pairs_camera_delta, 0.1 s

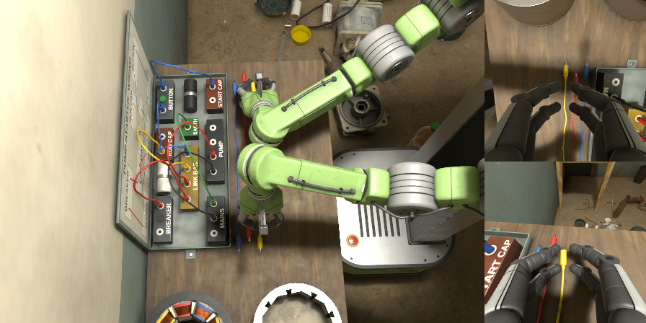R 35 -199 1390, -10 -50 86, 99 -15 3, 13, tips 18 -14 147, 18 14 147, -18 15 147, -18 -14 147. L 43 133 1200, 2 49 87, -100 3 1, 12, tips 18 14 147, 18 -14 147, -18 -14 146, -18 14 146. Base. Camera 1274, -2 -33 -94

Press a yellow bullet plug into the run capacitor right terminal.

R: position x=+12 y=+1 z=-2 rotation rx=+7.8 ry=-2.5 rz=-2.4 grip=+1 thumb thumb_x=+0 thumb_y=+0 thumb_z=+0 index index_x=+0 index_y=+0 index_z=+0 middle middle_x=+0 middle_y=+0 middle_z=+0 ring ring_x=+0 ring_y=+0 ring_z=+0 | L: position x=+0 y=+0 z=+0 grip=+1 thumb thumb_x=+0 thumb_y=+0 thumb_z=+0 index index_x=+0 index_y=+0 index_z=+0 middle middle_x=+0 middle_y=+0 middle_z=+1 ring ring_x=+0 ring_y=+0 ring_z=+0 | base forward=+0 left=+0 turn_left=+0.0
